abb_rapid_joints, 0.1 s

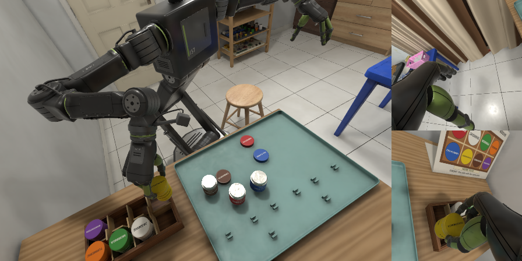R joints 109 100 -107 127 -128 95 -89, 333 -506 141, 0 1 -100, 40 -92 -1, 29, tips 15 17 124, 16 76 125, 6 45 63, -11 43 55, -22 42 51. L joints 70 70 -53 127 66 -86 52, 437 280 209, 0 0 -100, -100 0 0, 96, tips 15 12 123, 21 -106 124, 4 -106 125, -13 -107 122, -28 -104 102. Torso joints 382. Base. Camera 607 -566 570, -52 45 -73, 77 62 -17
T_ROB_R: MoveAbsJ [109.2,100.0,-107.5,126.8,-128.0,94.5,-88.9], vmax, fine, tool0;
T_ROB_R: g_MoveTo 28.8;
T_ROB_R: Set_thumb [15.3,16.6,124.2];
T_ROB_R: Set_index [15.5,76.0,125.1];
T_ROB_R: Set_middle [6.3,44.8,62.7];
T_ROB_R: Set_ring [-10.5,43.4,55.5];
T_ROB_R: Set_little [-22.1,41.8,50.7];
T_ROB_L: MoveAbsJ [69.9,70.2,-52.7,127.0,66.0,-86.1,51.6], vmax, fine, tool0;
T_ROB_L: g_MoveTo 96.0;
T_ROB_L: Set_thumb [15.1,12.0,123.1];
T_ROB_L: Set_index [21.1,-105.7,124.2];
T_ROB_L: Set_middle [4.0,-106.2,125.3];
T_ROB_L: Set_ring [-12.5,-106.9,121.5];
T_ROB_L: Set_little [-28.1,-104.4,102.2];
Set_torso [381.8];
Set_base [0.0,0.0,0.0];

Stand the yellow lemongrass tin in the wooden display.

T_ROB_R: MoveAbsJ [112.3,109.8,-107.6,124.8,-130.4,91.0,-100.4], vmax, fine, tool0;
T_ROB_R: g_MoveTo 13.7;
T_ROB_R: Set_thumb [17.3,39.3,119.2];
T_ROB_R: Set_index [17.7,54.2,120.2];
T_ROB_R: Set_middle [6.4,44.9,62.7];
T_ROB_R: Set_ring [-10.8,43.7,55.2];
T_ROB_R: Set_little [-21.3,40.9,51.3];
T_ROB_L: MoveAbsJ [69.8,70.3,-52.7,127.1,65.9,-86.0,51.6], vmax, fine, tool0;
Set_torso [382.7];
